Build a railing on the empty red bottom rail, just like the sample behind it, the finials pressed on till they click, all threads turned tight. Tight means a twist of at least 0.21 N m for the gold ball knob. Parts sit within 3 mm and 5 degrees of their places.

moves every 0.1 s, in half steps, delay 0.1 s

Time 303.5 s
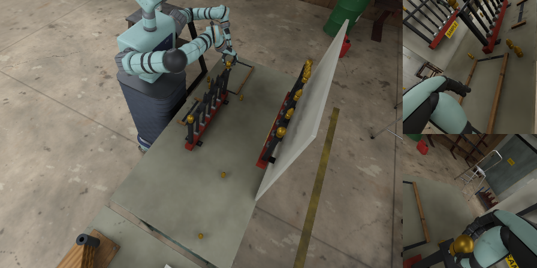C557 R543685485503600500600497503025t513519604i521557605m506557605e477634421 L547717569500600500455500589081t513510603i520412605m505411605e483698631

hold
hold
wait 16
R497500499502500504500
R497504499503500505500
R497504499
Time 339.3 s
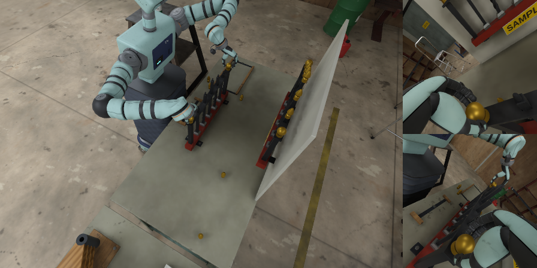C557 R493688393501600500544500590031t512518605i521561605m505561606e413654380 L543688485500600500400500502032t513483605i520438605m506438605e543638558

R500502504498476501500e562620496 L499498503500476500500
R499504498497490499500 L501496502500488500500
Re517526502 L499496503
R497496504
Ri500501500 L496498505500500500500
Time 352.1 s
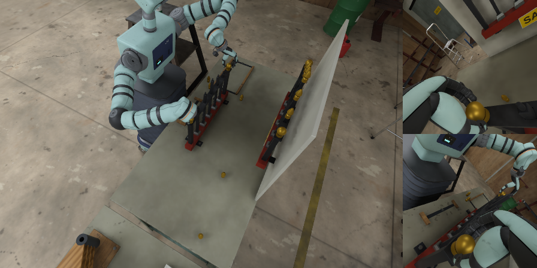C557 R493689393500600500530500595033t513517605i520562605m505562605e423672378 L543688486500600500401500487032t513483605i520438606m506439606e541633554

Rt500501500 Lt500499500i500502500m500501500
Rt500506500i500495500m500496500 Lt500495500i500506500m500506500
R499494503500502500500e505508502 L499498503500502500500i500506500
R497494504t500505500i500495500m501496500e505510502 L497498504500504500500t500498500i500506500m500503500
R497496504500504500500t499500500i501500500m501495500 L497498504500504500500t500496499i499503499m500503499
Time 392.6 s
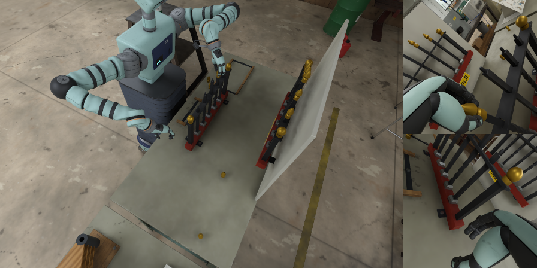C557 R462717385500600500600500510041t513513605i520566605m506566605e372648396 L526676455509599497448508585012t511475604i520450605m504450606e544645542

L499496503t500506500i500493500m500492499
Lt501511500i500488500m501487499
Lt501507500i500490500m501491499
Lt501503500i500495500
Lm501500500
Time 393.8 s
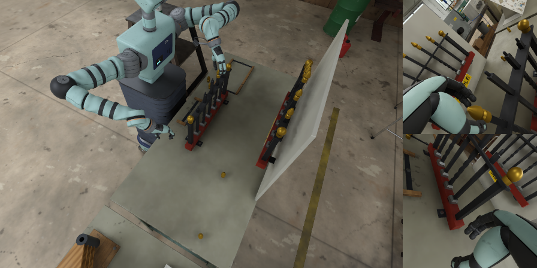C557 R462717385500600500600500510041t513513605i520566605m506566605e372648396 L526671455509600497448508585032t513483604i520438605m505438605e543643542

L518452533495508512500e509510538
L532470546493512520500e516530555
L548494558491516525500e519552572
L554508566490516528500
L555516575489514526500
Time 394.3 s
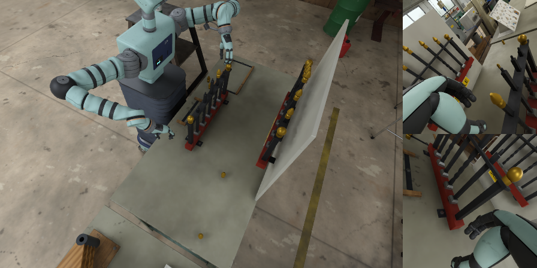C557 R462717385500600500600500510041t513513605i520566605m506566605e372648396 L534664466491599490456505590032t513483604i520438605m505438605e546647556

L553518580489510522500
L550520587490506515500
L550522591490502510500
L550526596490500510500
L545530596490498507500
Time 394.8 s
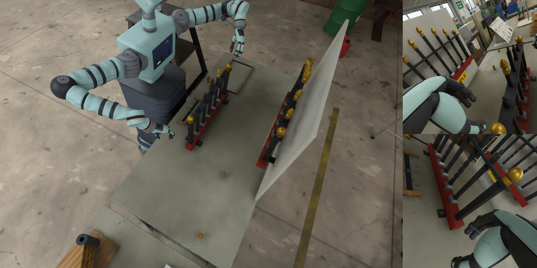C557 R462717385500600500600500510041t513513605i520566605m506566605e372649397 L548669488475595480461509592032t513483604i520438605m505438605e544661582

L537538594495496503500
L527546592498496501500e449520582
L516554592501496497500e441510580
Re501504497 L506560590502494495500e431494578
L503564589503492494500e426478572
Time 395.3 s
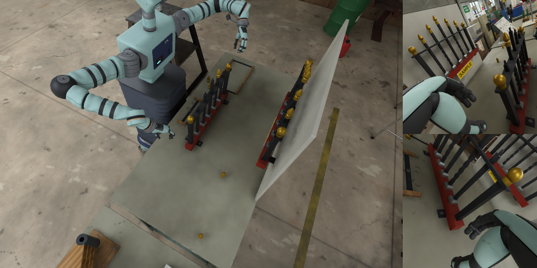C557 R462717385500600500599500510041t513513605i520566605m506566605e372648396 L556682513475594475458513590032t513483604i520438605m505438605e530667607

L500564589505494493500e428478560
L497560586505496493500e437508548
Re502496499 L494558585508496493500e442546545
L487556589513496491500
L480554593517498489500
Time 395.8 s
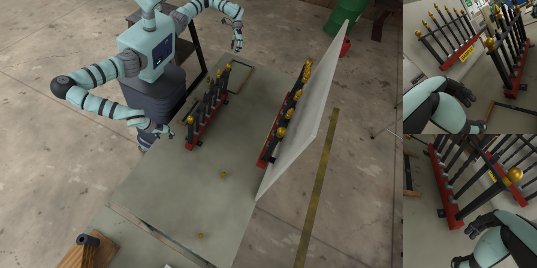C557 R462717385500600500600500510041t513513605i520566605m506566605e372649396 L556699537484596477454513588032t513483604i520438605m505438605e511668624

L474550594520500487500
L471548593522500486500
L470544587520500487500
L472540579519502489500
L481530558515502494500
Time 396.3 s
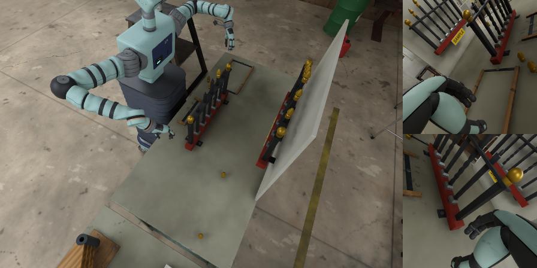C557 R462717385500600500600500510041t513513605i520566605m506566605e372649396 L550713562497600493455505589032t513483604i520438605m505438605e491684632

L488518536511500496500
L493508520
L497502506
hold
hold
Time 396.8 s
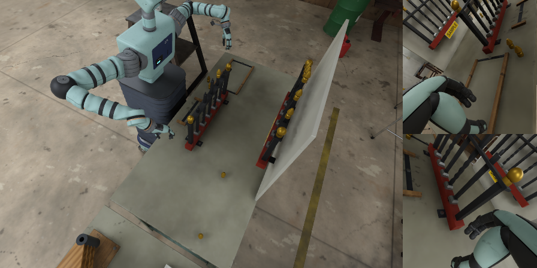C557 R462717385500600500600501510041t513513605i520566605m506566605e372649396 L548717569500600500456500590032t513483604i520438605m505438605e483688634

hold
hold
hold
R497498499
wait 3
B502493500
B505481500
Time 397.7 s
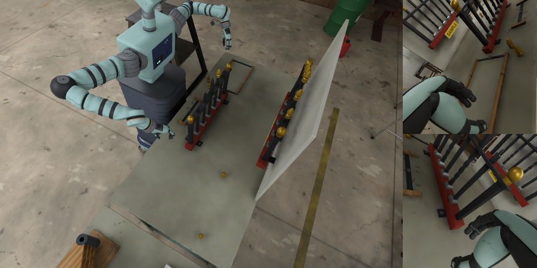C557 R462717385499600500600501510041t513513605i520566605m506566605e372649396 L548717569499600500456500590032t513483604i520438605m505438605e483688634

B508468500
B511457501
B514448501
B515444501
B514444500
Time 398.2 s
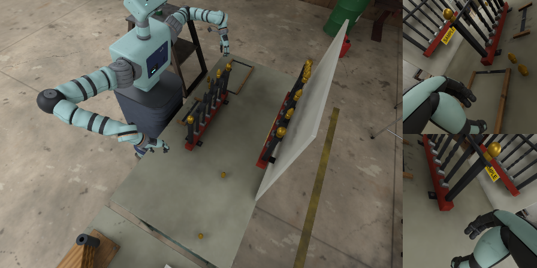C557 R456717362500600500599500510041t513513605i520566605m506566605e368649377 L542716547500600500455500590032t513483604i520438605m505438605e478687615

B513449500
B511457501
B508469501
R501492511498500501500 B505482500
hold
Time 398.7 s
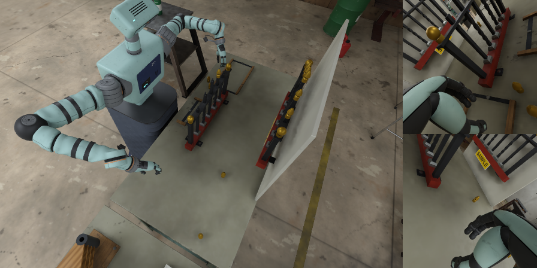C557 R450718338499600500599501510041t513513605i520566605m506566605e361649350 L536716523500600501455499589032t513483604i520438605m505438605e471688588

hold
hold
hold
hold
hold
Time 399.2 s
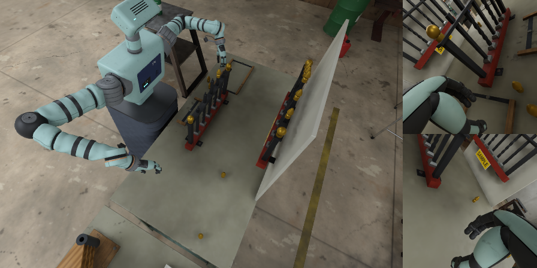C557 R451717340499600499599501510041t513513605i520566605m506566605e361649350 L537717524499600500455500589032t513483604i520438605m505438605e471688588

hold
hold
hold
R511496503500502500500
R529498503500506500500
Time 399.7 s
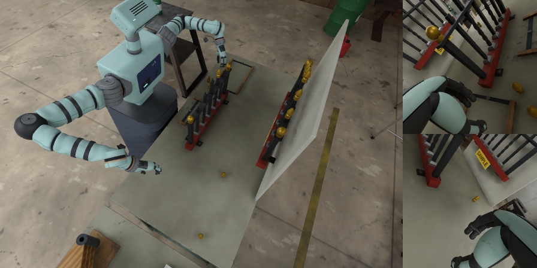C557 R451717339499600500599501510041t513513605i520566605m506566605e361649350 L536717524499600500455500589032t513483604i520438605m505438605e471688588

R552500504500510500500
R574502506500514500500
R589500509499518498500
R596500510499520498500
R599500510499520498500
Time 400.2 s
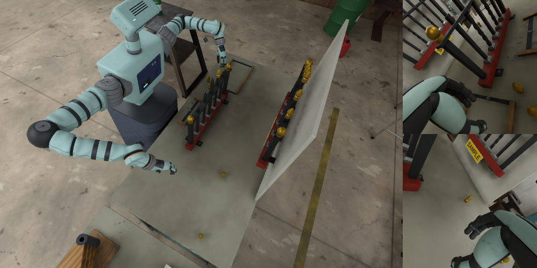C557 R470718341499600500600501497041t513513605i520566605m506566605e376647342 L536717524500600500455500589032t513483604i520438605m505438605e471688588

R599500510499520498500
R599500510499520498500e607496483
R599502510498520496500
R597506511498520496500
R595514512499520498500
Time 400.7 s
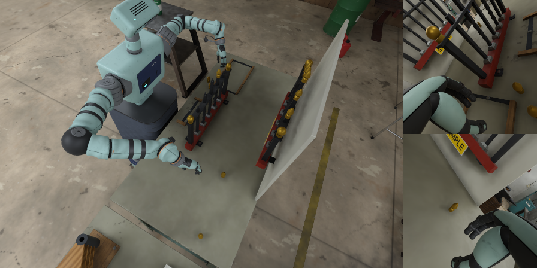C557 R498719343499600500598501479041t513513605i520566605m506566605e405646335 L537717524500600500455500589032t513483604i520438605m505438605e471687588

R593520513499522498500
R593526516499522498500
R593530516498520496500
R588530516496518497500e598528534
R576532514497516499500e583524537
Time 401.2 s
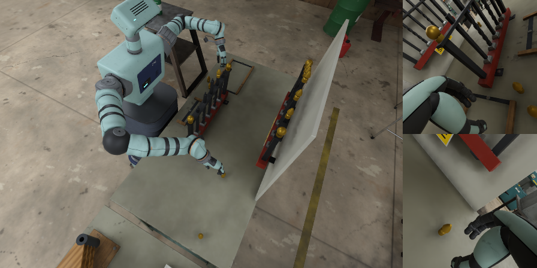C557 R524727348499600501592501460041t513513605i520566605m506566605e433652339 L537717524499600500455500589032t513483604i520438605m505438605e471687588

R558532510499514498500
R535526506
R514518501499504498500
R504508498
hold
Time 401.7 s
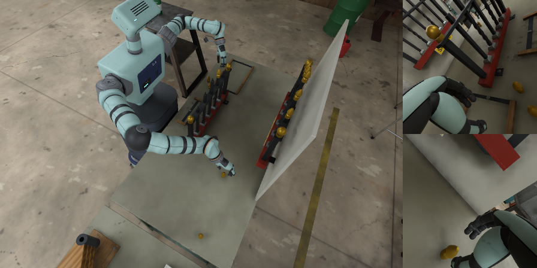C557 R536734350499600500588501453041t513513605i520566605m506566605e449658346 L537717524499600500455500589032t513483604i520438605m505438605e471688588

hold
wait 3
R496498497
hold
hold
hold
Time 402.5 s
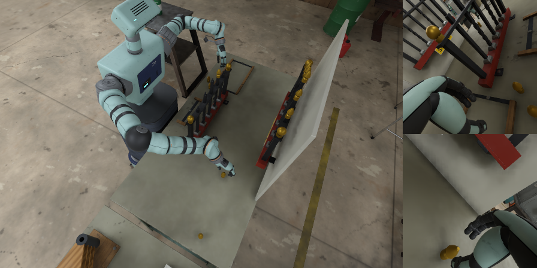C557 R536735350500600500588500453041t513513605i520566605m506566605e449659346 L537717524499600500455500589032t513483604i520438605m505438605e471688588

R495512498t500502500i500499500
R495530498499500498500t500506499i500497500m499497500
R496540497t500502500i500499500m500499501
R496544497t500499500
R498534501t500497500
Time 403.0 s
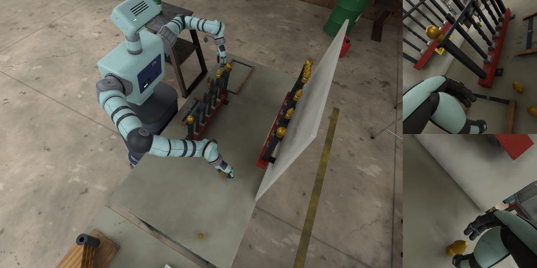C557 R535742349500600500588500452036t513516605i520564605m505565605e450663346 L537717524499600500455500589032t513483604i520438605m505438605e471688588

R498518501
R497504499
R496500500
hold
hold
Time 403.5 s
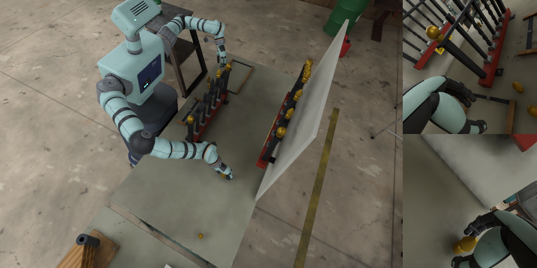C557 R535746349500600500588500453039t513514604i520565605m506565606e450666347 L537717524499600500455500589032t513483604i520438605m505438605e471688588

Rt500503500i500497500m500496499
Rt500505500i500495500m500494499
Rt500505500i500495500
Rt500505500i500495500m500495500
Rt500504500i500495500m500496500
Rt500504500i500495500m500496500
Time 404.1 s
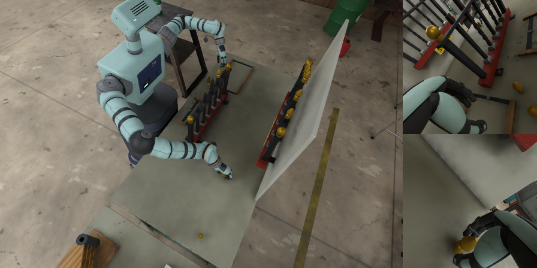C557 R535746349500600500588500453028t513518604i520559605m506559605e450666347 L537717524499600500455500589032t513483604i520438605m505438605e471688588

Rt500504500i500495500m500495500
Rt500504500i500495500
Rt500504500i500494500m500495500
Rt500504500i500494500m500495500
Rt500505500i500499500m500495500
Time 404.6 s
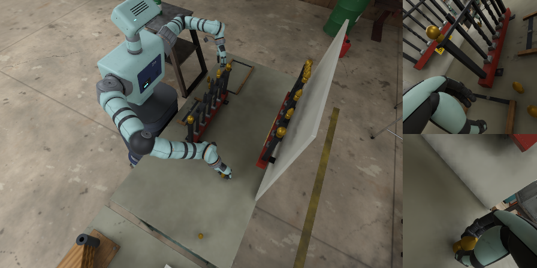C557 R536746349500600500588500453014t513524605i520551606m506552605e450666347 L537717524499600500455500589032t513483604i520438605m505438605e471688588

Rt500500499m500495500
Rt500504499i500495499m499499500
Rt501511497i499491498m499496498
Rt501516496i499490497m499495497
Ri498492497
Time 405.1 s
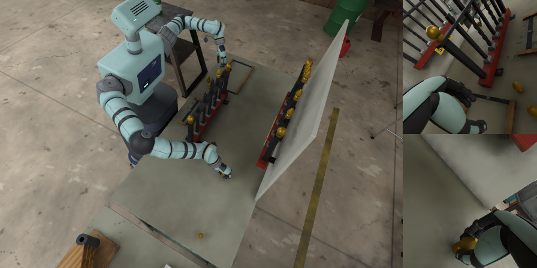C557 R536746349500600500588500453010t513526604i521549606m505548605e450666347 L537717524499600500455500589032t513483604i520438605m505438605e471688588

Ri498491496m500494497
Rt502514495i498491497
hold
R497496499
R497488499
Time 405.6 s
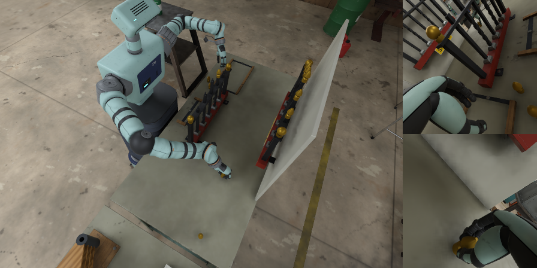C557 R535746349500600500588500453009t512527604i521549606m505548605e450666347 L537717524499600500455500589032t513483604i520438605m505438605e471688588

R496478502
R494460510
R492442518
R488428536t503515495i497490496e494450501
R483422552500498500500t503517494i497489495m499492496e493442504
